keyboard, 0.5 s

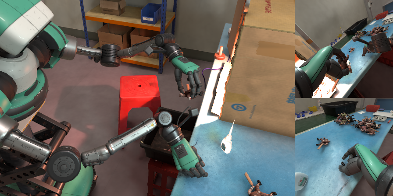R 198 714 509, 61 79 7, 10 1 -99, 12, tips 15 27 124, 15 66 125, 6 44 74, -10 40 66, -22 39 59. L 154 555 722, 15 90 -40, -61 40 68, 34, tips 15 -23 124, 23 -72 125, 6 -72 125, -10 -43 56, -22 -42 51. Camera 1493, 1 63 78, 100 -1 0

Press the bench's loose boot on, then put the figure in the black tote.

R> f9 s3 L> x15
